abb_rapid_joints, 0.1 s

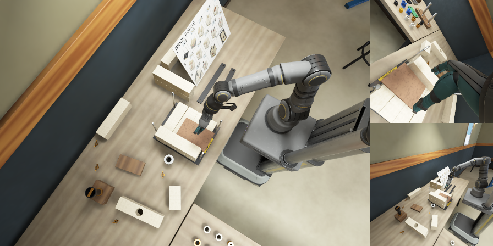R joints 50 12 85 112 15 44 -70, 373 251 249, 15 -10 -98, 1 100 -10, 81, tips 13 -11 103, 18 88 105, 4 90 105. Torso joints 580. Base. Camera 302 531 1243, 14 -23 -96, -86 -51 0
MoveAbsJ [50.5,11.9,84.9,112.3,15.2,43.9,-69.9], vmax, fine, tool0;
g_MoveTo 80.6;
Set_thumb [12.5,-10.6,103.1];
Set_index [18.2,87.9,104.7];
Set_middle [3.6,89.9,105.0];
Set_torso [579.9];
Set_base [0.0,0.0,0.0];

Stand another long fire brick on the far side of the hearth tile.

MoveAbsJ [43.8,20.5,73.9,102.5,7.7,49.3,-71.9], vmax, fine, tool0;
Set_thumb [12.8,-11.5,103.3];
Set_index [18.2,89.2,103.7];
Set_middle [3.7,89.9,105.0];
